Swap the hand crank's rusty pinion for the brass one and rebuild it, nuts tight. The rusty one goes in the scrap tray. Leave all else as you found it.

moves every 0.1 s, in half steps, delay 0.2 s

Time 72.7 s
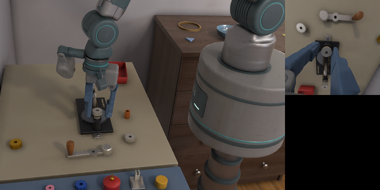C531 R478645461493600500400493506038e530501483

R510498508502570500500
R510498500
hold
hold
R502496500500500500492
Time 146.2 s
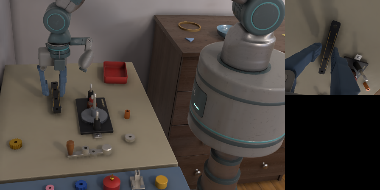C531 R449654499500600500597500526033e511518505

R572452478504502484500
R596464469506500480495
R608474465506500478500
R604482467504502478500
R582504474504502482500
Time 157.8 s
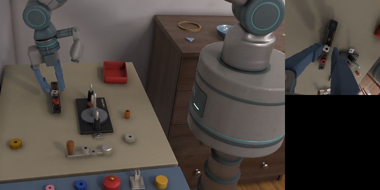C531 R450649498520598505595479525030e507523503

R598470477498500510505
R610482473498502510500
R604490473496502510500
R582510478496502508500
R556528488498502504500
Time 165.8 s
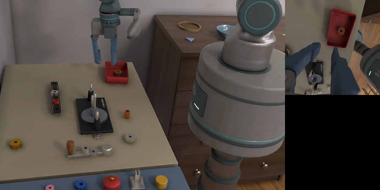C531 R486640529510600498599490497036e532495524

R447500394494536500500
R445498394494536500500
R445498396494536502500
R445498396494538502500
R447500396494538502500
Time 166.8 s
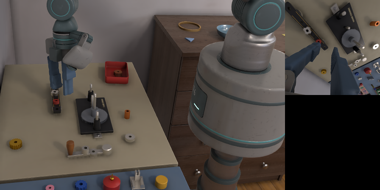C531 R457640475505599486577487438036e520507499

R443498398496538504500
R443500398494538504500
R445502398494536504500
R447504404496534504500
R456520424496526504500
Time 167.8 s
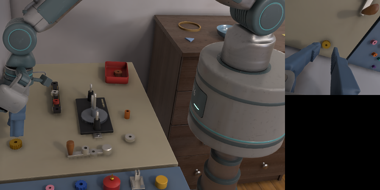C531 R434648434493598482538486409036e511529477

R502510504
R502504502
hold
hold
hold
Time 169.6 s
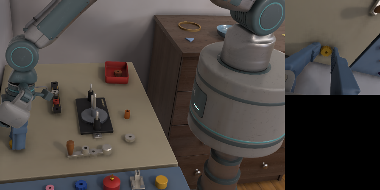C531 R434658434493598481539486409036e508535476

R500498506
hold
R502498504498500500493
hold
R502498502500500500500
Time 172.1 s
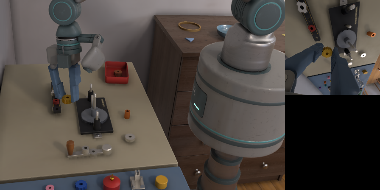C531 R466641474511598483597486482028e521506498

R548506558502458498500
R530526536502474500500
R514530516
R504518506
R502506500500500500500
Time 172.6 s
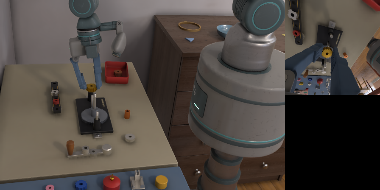C531 R479641490517598489597486522028e524501504

hold
hold
R502498500
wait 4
R502498498
hold
hold
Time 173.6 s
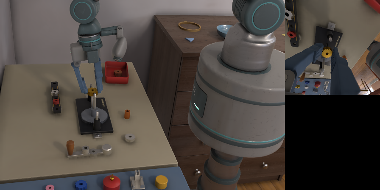C531 R480644491517598490596486523028e523503504

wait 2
R500500502
R500502502
R502506500
R502508500
R502508500
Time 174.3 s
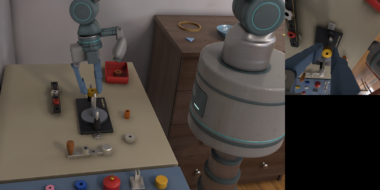C531 R479645491517598490596486523028e522503504

R502508500
R502508500
R502508500
R502508500
R502508500
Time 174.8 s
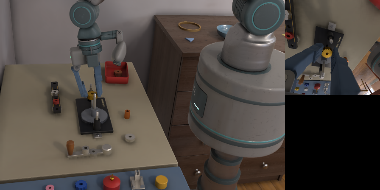C531 R479648490517598490596486523028e521505504

R502508502
R502508502
R502508500
R502508500
R502508500
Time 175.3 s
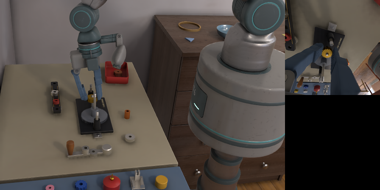C531 R479650491517598490596486523028e519507504

R502508500
R502508500
R502508500
R502508500
R502508500
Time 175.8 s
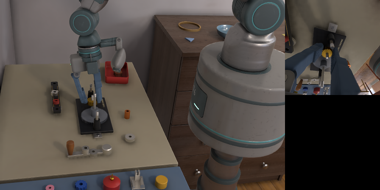C531 R479653490517598490596486523028e518509504

R502508500
R502508500500500500510
R502504500500500500508
hold
hold
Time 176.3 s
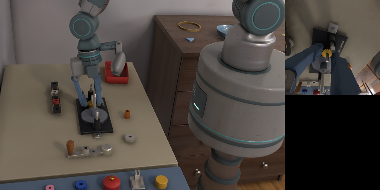C531 R479656490517598490596486523028e516511503

hold
hold
R502492502
R504482502
R506468502
R504458500
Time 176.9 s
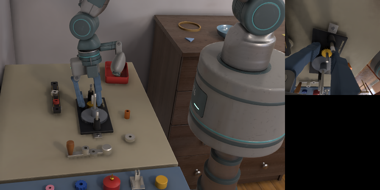C531 R479656491517598490596486523036e516511503

R502450500
R498444502500498500500
R484444506502498500500
R464450510506498498497
R432468516510498496500
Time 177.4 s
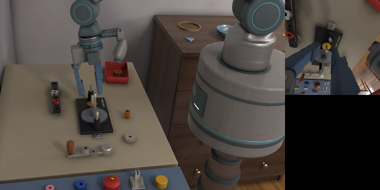C531 R479644491517598490596486524036e522504504

R406486523514496496494
R392500527516496496500
R396506525514496498500
R422520520512496500500
R452536514
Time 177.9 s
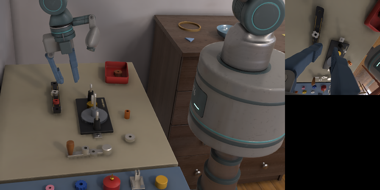C531 R458639496521598501595480525030e516510504

R480540506504498502500
R494534502
R502524500
R502516500
R502508500
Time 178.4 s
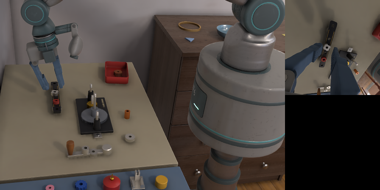C531 R449648498521598506594478525030e508522503

hold
R502500500
hold
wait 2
R502508500
R502518500
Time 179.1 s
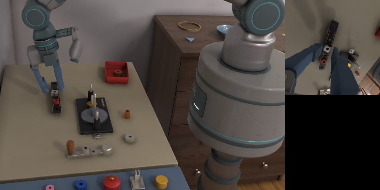C531 R449650498521598506594479525030e507524503

R502520500
R500512500
R502506500
hold
R502500500
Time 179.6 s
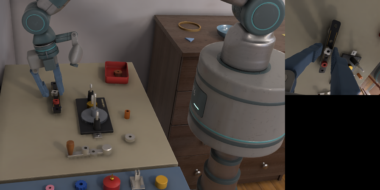C531 R448654498521598506594479525030e506526503

R502498500500500500495
R502498500
hold
R500498500
R500498500500500500492
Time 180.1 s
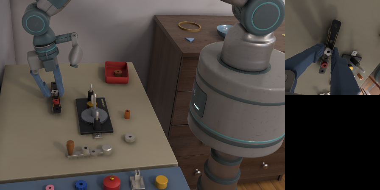C531 R448654498521598506594479525025e505527503

hold
hold
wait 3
R502494500
R502490500
R502484500
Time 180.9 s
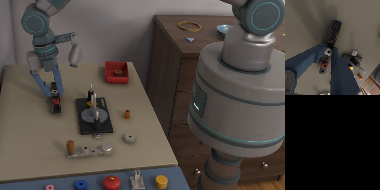C531 R448654498521598506594478525022e505527503

R504476500
R518462496500502500500
R538448488
R572448478
R600458471
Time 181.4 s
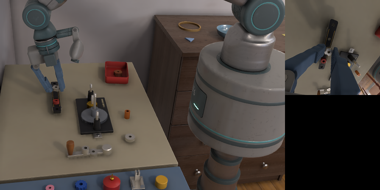C531 R450648498521598505595479525022e507523503

R614468467500502500500
R608478467
R582500476500502498500
R550522486
R522526494
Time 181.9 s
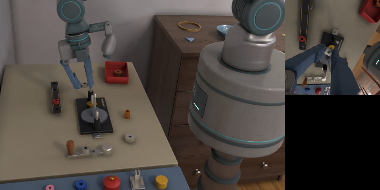C531 R475640490519598506595480524022e521505499

R508518498
R502506500
R502502502
hold
hold
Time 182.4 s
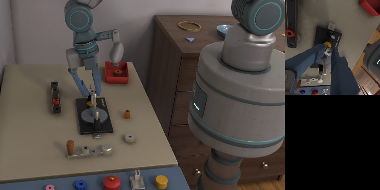C531 R479645489521598505595479523022e521505497

R502498500
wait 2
R502500500500500498500
R502502502
R502504502500500498500
R502506502
R502508500
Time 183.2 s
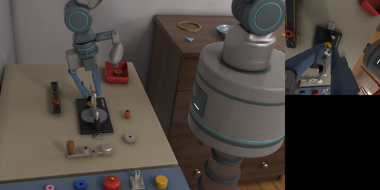C531 R479646489522597505595478523022e521506497

R502508500
R502508500
R502508500
R502510500
R502510500
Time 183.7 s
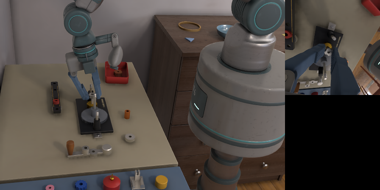C531 R479648489522597505595477523022e519508497

R502508500
R502508502
R502508502
R502508500
R502508500
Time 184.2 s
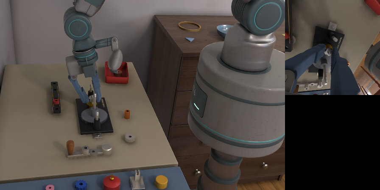C531 R479651489522597505595477523022e518510497

R502508500500500500510
R502504500500500500508
hold
hold
hold
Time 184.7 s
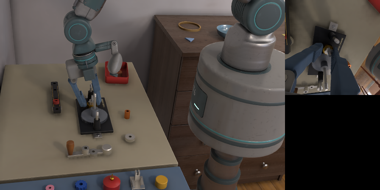C531 R479654489522597505594477523032e516511497

hold
R504488502
R506476502
R504456502
R500444502
R486442500
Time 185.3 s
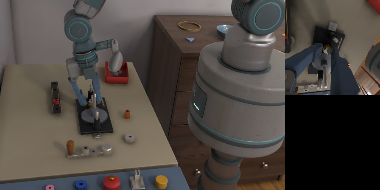C531 R480652489522597505595477523030e518510497

R468454498
R438478494
R412500491500500500497
R400516491500498500500
R404524491
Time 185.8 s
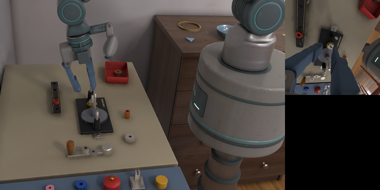C531 R473640488522597505595478523030e520506498

R432532494
R462538496
R486530500
R498518500
R502506502
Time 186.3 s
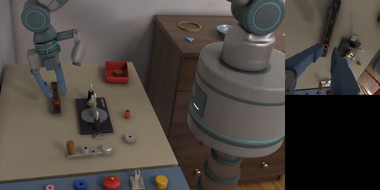C531 R452647486523597506594477524027e509522497

hold
hold
R502498500
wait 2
R502508500
R502518500
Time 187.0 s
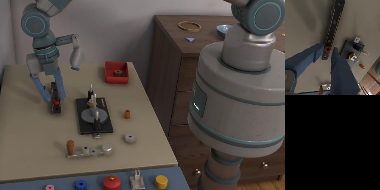C531 R452650486522597506594477524027e508524496

R502520500
R500514500500498502500
R502506500
R502502500500500500495
hold
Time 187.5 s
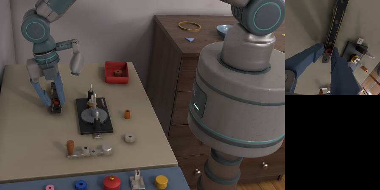C531 R452654486521598506594478525027e507526496

hold
R500498502
R500498500500500500492
hold
hold
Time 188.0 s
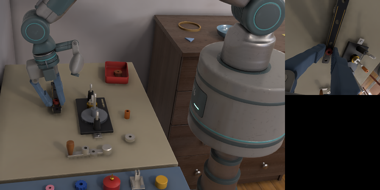C531 R451655486522597506594477525019e506527496

hold
R502498500500500502495
hold
hold
hold
R500494502
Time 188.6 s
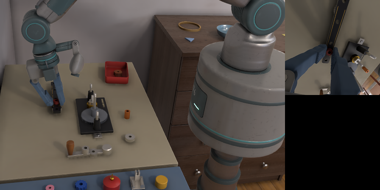C531 R451655486521598506594478525018e506527496

R500490502
R502484502
R506476500
R516462502
R532450504
R564450506
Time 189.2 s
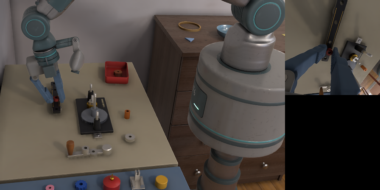C531 R452651486521598506594478525018e507525496

R592456509500502498500
R604468511
R598478511500502498500
R572502508
R542520504
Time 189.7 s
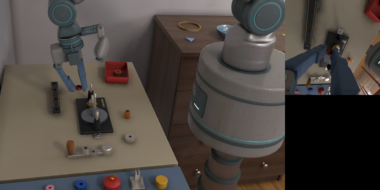C531 R471641488521598506595479524018e519509497

R518526502
R508516500500500500500
R504508500
hold
hold
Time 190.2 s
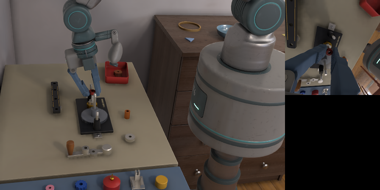C531 R479645489521598506595478523018e521506497

hold
R502498502500500498500
R502500504500500494500
R502504504500500494500
R502508502
R502508500
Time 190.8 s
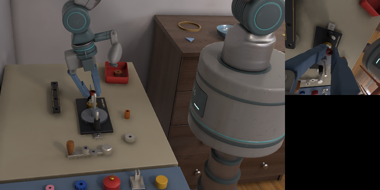C531 R479646489524597506594475524018e520507497

R502508500
R502510502
R502510502
R502508502
R500508502
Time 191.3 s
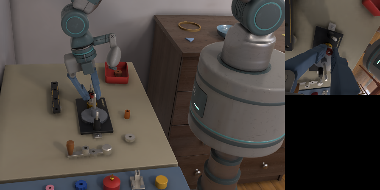C531 R479649489524597506594475524018e518509497

R502508502
R502510502
R502508502500500500510
R502502502502500500508
hold
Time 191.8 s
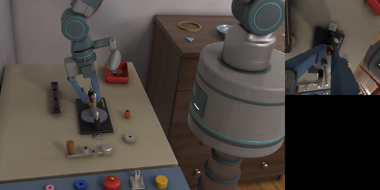C531 R479652489524597506594475524018e517511497

R500498502500500500500
R502498500
hold
hold
hold
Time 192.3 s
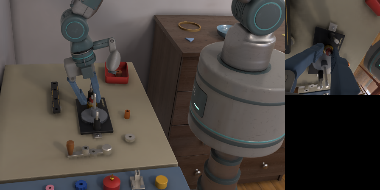C531 R479652489525597506594475523026e516511497

R504490502
R504478502
R504462502
R500452502
R484450506500500504500
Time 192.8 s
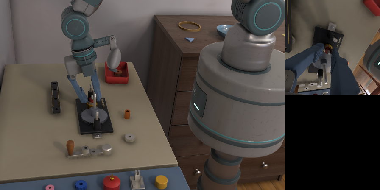C531 R479649489525597506594475523026e517510497

R462460512498500508503
R430484522496500516500
R406508531494500522505
R392524535494498526500
R396530535494498526500
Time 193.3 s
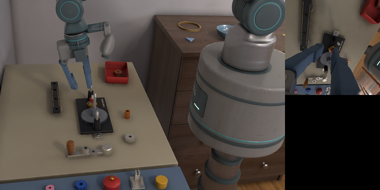C531 R469641492517599504596483524031e521506500

R424540526496498520500
R456542516498500514500
R484532506
R496514500
hold
